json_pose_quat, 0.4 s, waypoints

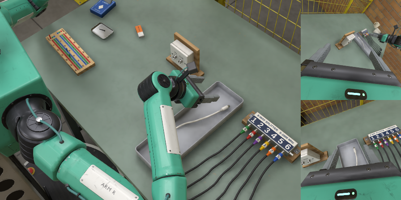R 552 -314 1005, 80 -5 -60, -7 -100 0, 70. L 501 129 1097, 49 -78 -39, -67 -63 40, 110. Camera 113 -855 1950, 24 52 -82, 84 -53 -9
{"right": {"position": [0.552, -0.314, 1.005], "rotation": [0.014, 0.893, -0.030, 0.449], "gripper": 0.070}, "left": {"position": [0.501, 0.129, 1.097], "rotation": [0.366, 0.803, -0.227, 0.412], "gripper": 0.110}}

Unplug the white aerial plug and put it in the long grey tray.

{"done": true}
